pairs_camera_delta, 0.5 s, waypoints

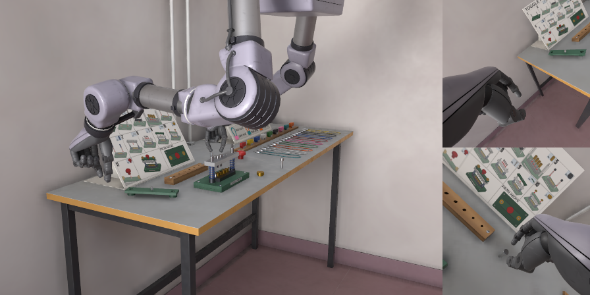R -21 4 1848, 1 97 23, -94 -8 34, 14, tips 15 26 125, 22 66 126, 5 43 74, -11 40 66, -27 38 59. L -283 64 1111, 10 94 32, 71 16 -68, 15, tips 15 -25 124, 22 -67 126, 5 -44 74, -11 -40 66, -27 -38 59. Base. Camera 496, 0 -97 -23

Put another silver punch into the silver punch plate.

R: position x=-3 y=+25 z=+4 rotation rx=+0.1 ry=+0.1 rz=+0.0 grip=-1 thumb thumb_x=+0 thumb_y=+0 thumb_z=+0 index index_x=+0 index_y=-1 index_z=+0 middle middle_x=+0 middle_y=+0 middle_z=-1 ring ring_x=+0 ring_y=+0 ring_z=+0 little little_x=+0 little_y=+0 little_z=+0 | L: position x=+0 y=+0 z=+0 thumb thumb_x=+0 thumb_y=+0 thumb_z=+0 index index_x=+0 index_y=+0 index_z=+0 middle middle_x=+0 middle_y=+0 middle_z=+0 ring ring_x=+0 ring_y=+0 ring_z=+0 little little_x=+0 little_y=+0 little_z=+0
